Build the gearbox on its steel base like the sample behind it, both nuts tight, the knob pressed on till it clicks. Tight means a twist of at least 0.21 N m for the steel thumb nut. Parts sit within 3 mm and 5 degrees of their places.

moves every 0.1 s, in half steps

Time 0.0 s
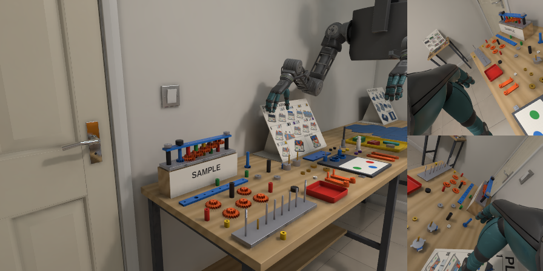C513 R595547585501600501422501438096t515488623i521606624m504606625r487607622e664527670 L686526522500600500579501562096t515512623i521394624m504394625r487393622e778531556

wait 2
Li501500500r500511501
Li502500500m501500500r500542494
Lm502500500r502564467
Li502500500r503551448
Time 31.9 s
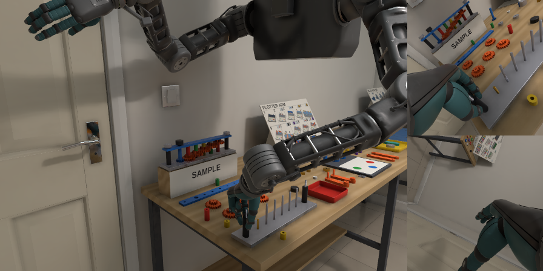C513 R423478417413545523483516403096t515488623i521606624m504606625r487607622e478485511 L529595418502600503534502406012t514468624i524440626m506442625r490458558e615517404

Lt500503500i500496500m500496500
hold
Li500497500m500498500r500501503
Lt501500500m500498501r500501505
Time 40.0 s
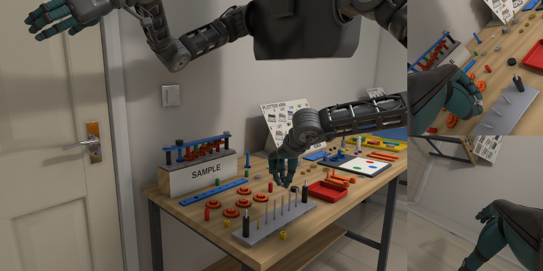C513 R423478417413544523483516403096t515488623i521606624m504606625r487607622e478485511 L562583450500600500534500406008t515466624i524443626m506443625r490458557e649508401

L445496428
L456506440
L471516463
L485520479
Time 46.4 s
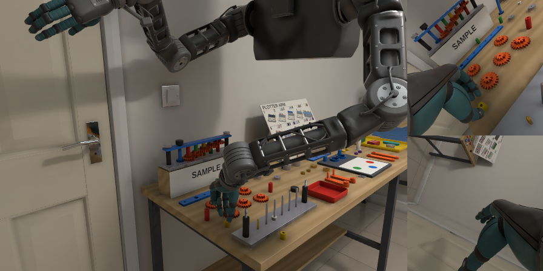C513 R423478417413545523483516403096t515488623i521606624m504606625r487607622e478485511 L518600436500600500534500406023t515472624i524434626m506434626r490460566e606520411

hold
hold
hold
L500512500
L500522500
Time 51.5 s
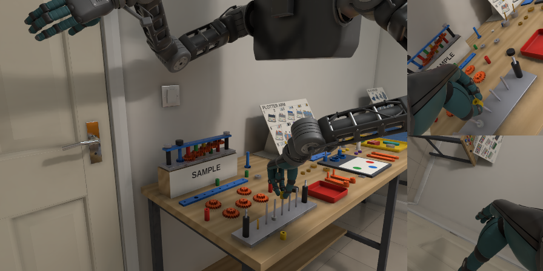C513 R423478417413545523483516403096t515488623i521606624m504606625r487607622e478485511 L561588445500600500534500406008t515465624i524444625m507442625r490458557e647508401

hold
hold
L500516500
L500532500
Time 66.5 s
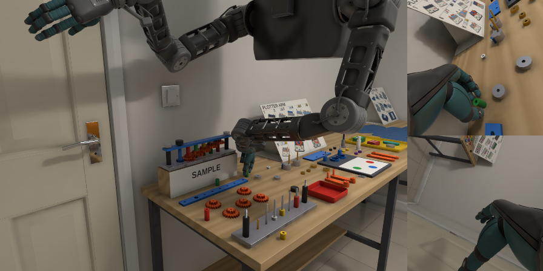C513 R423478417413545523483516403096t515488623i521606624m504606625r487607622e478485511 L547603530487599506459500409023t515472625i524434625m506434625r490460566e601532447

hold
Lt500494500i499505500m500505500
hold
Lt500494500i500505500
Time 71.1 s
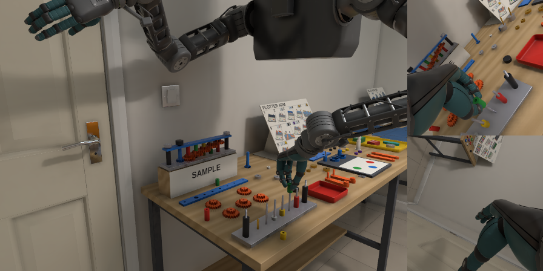C513 R423478417413545523483516403096t515488623i521606624m504606625r487607622e478485511 L568585451491600500534503406008t515464624i524440625m506442624r490459559e654501399

L500512500
L500510500
hold
Lt500496499m500500501r500500501
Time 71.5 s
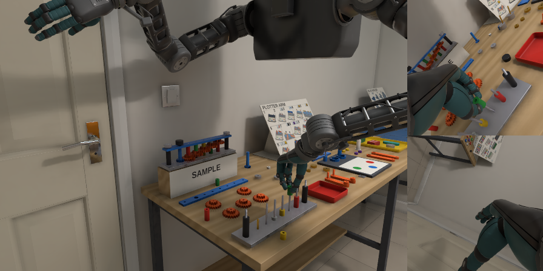C513 R423478417413545523483516403096t515488623i521606624m504606625r487607622e478485511 L568586451491600500534503406008t515464624i524440625m506442624r490459559e654502399

hold
hold
L500516500m500501499
L500534500
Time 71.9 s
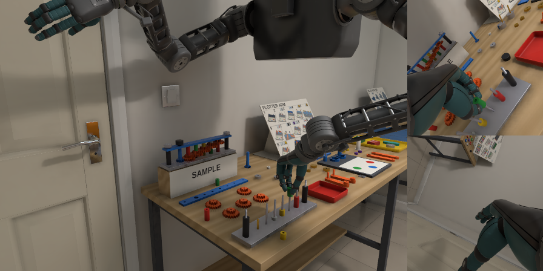C513 R423478417413545523483516403096t515488623i521606624m504606625r487607622e478485511 L568589450491600500534503406009t515465624i524440625m506442625r490459560e653503399

L500542502
L500542502
L500540500
L500538500
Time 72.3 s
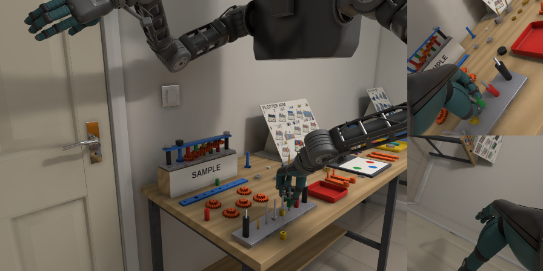C513 R423478417413545523483516403096t515488623i521606624m504606625r487607622e478485511 L568597451491600500534503406009t515465624i524441625m506442624r490459560e652506402

L500528500
L500516500
L500506500
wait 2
Lt501498500i500502500
Lt501500500i500501500
Lt500502500i500498500m500498500
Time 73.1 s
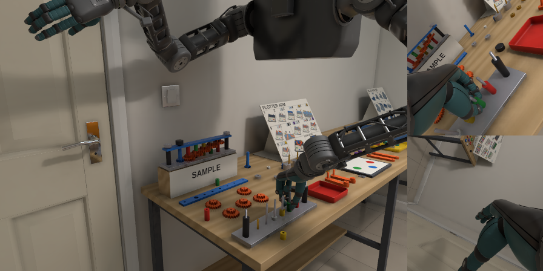C513 R423478417413545523483516403096t515488623i521606624m504606625r487607622e478485511 L568600451491600500534503406009t515465625i524440626m506442624r490459560e651508403

Lt500503500i500496500m500496500
hold
Lt500503500i500498500r500500501
Lm500499501r500501503
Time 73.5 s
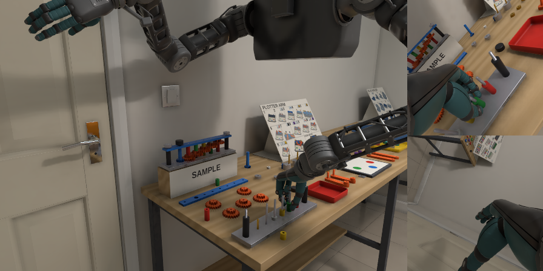C513 R423478417413545523483516403096t515488623i521606624m504606625r487607622e478485511 L568600451491600500534503406016t515468624i524437626m506438624r490459560e651508403

Lm500499501r500501504
Lr500501504
L500498500m500499500r500500503
L500488500498500498500r500500502
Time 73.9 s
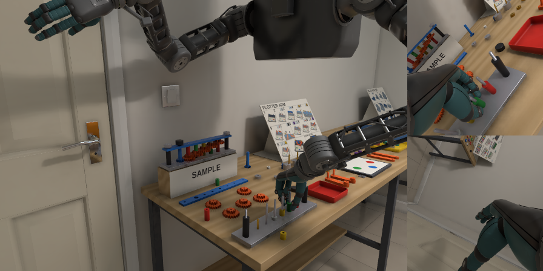C513 R423478417413545523483516403096t515488623i521606624m504606625r487607622e478485511 L568600451491600500534503406017t514470624i524437625m506437625r490460565e651508403

L500476502495500497500
L498458502496500499500
L500442500
L482436504t501508500i500492500m500492500
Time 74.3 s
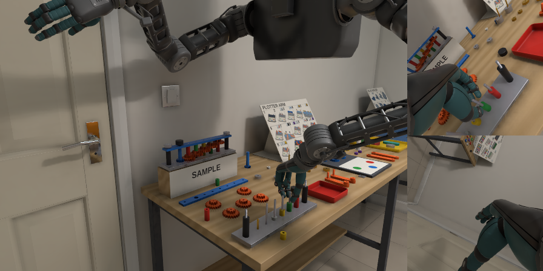C513 R423478417413545523483516403096t515488623i521606624m504606625r487607622e478485511 L568592451492600497534500406018t514470624i524437625m506437625r490460566e652505401

L450444513500500498500
L418468527501500496500t500506500m500494500
L402494530501500496500
L397514533501500496500
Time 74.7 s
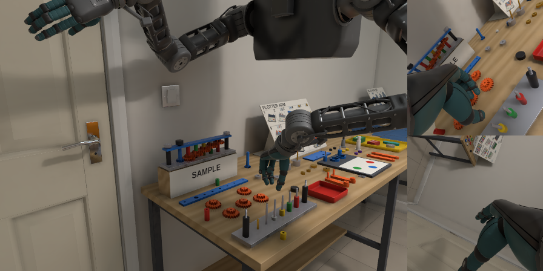C513 R423478417413545523483516403096t515488623i521606624m504606625r487607622e478485511 L554585455494600497534499406033t515477624i524429625m506429625r490460566e642512402

L393520534502500498500
L393520534502500498500
L394520532502500498500
L397520533501500496500
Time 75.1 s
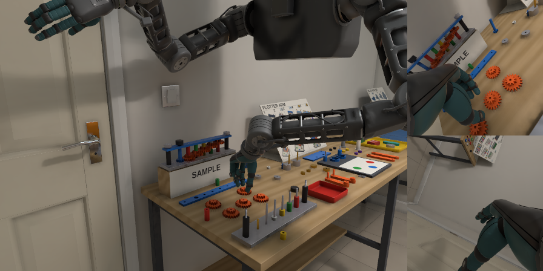C513 R423478417413545523483516403096t515488623i521606624m504606625r487607622e478485511 L532589462497600499534500406033t515477624i524429625m506429625r490460566e621521410

L399522533
L410526528502500498500
L429530522502500498500
L454532514
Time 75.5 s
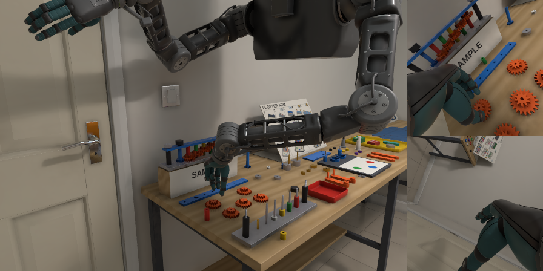C513 R423478417413544523483516403096t515488623i521606624m504606625r487607622e478485511 L513595467500600500533500406033t515477624i524429625m506429625r490460566e601524419

L477532507500500500500
L492526502
hold
hold
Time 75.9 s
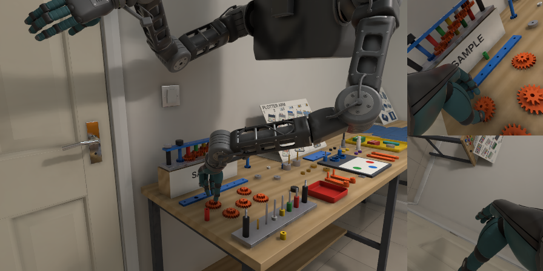C513 R423478417413545523483516403096t515488623i521606624m504606625r487607622e478485511 L510600468500600500533500406033t515477624i524429625m506429625r490460566e597525423

hold
hold
L500510498
L499520496
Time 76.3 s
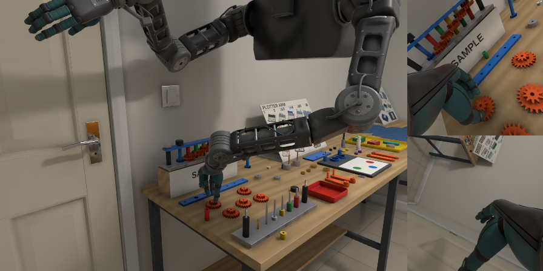C513 R423478417413545523483516403096t515488623i521606624m504606625r487607622e478485511 L510601468500600500533500406033t515477624i524429625m506429625r490460566e597525423

L501522496
L502518498
hold
hold
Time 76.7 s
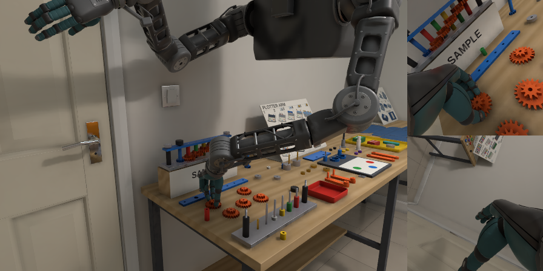C513 R423478417413545523483516403096t515488623i521606624m504606625r487607622e478485511 L510604468500600500534500406033t515477624i524429625m506429625r490460566e596525424

hold
L500502500t500494500i500511500m500510500
hold
Li500506500m500505500
Lt500498499i499502499
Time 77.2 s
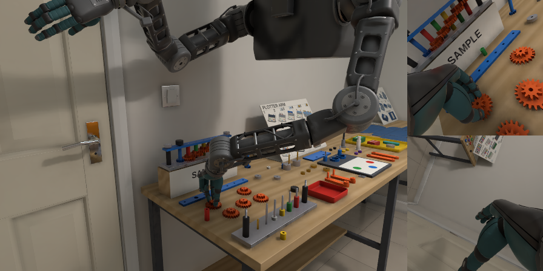C513 R423478417413545523483516403096t515488623i521606624m504606625r487607622e478485511 L510604468500600500534500406023t515474625i525436626m506437626r490460566e596525424

Lt501493498i499503498m500501499r500500499
Lt501489497i499506498m500504498r500500497
hold
Li499507499r500500497
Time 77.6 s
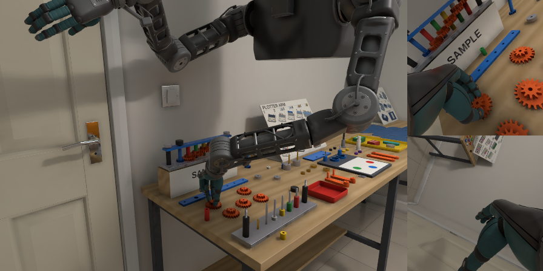C513 R423478417413545523483516403096t515488623i521606624m504606625r487607622e478485511 L510604468500600500534500406021t515472624i524436625m506437625r490460563e596525424

Lr500500497
hold
Lr500500497
hold
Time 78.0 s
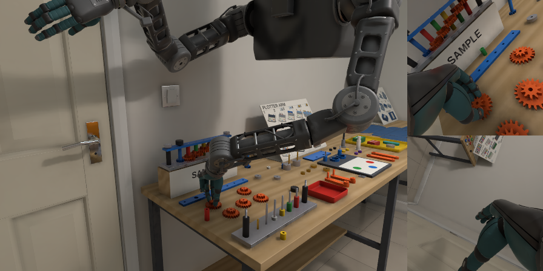C513 R423478417413545523483516403096t515488623i521606624m504606625r487607622e478485511 L510604468500600500534500406021t514472624i524436626m506437625r490460560e596525424

L500496500t502491498r500499497
L503488497
L511478487
L523472474r500499498
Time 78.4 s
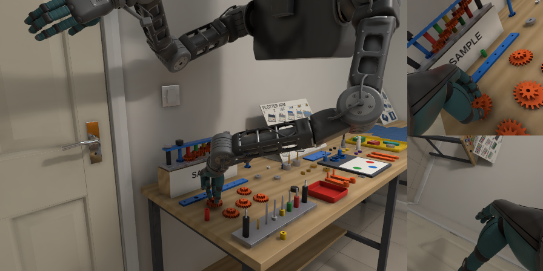C513 R423478417413545523483516403096t515488623i521606624m504606625r487607622e478485511 L511601466500600500533500406021t515473624i524436626m506438624r490459557e598525423

L536470461
L549466452
L559462444
L564460437
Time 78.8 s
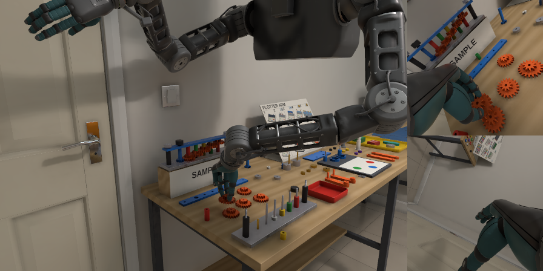C513 R423478417413545523483516403096t515488623i521606624m504606625r487607622e478485511 L522593456500600500534500406021t515473624i524436626m506438624r490458556e609523414

L563460435
L565462434
L564462437
L564462437
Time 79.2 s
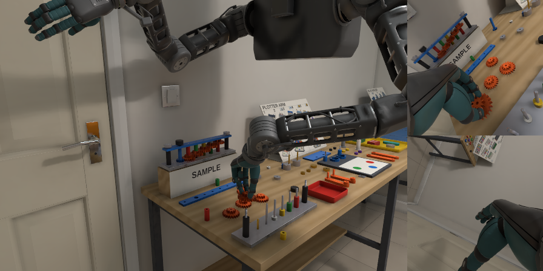C513 R423478417413545523483516403096t515488623i521606624m504606625r487607622e477485511 L536585442500600500534500406021t515473624i524436626m506438624r490458556e624517404

L557470442
L548480450
L537496463
L524510478
